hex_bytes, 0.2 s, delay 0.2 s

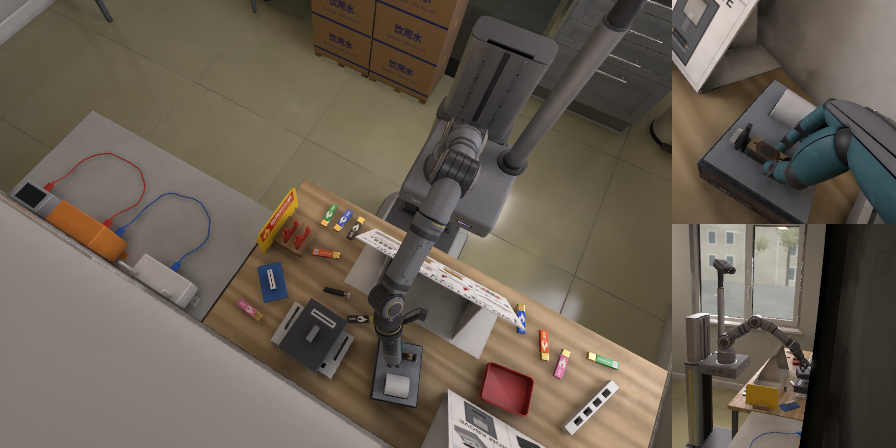R 169 1101 113, 32 94 6, -19 12 -98, 3, tips 13 28 104, 13 51 105, 6 37 55. Base. Camera 1175, 1 92 40, 100 -1 0

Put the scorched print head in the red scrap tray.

8087F17D6800800800FFF80982C7F480B7D97ED80180E7EE800800800
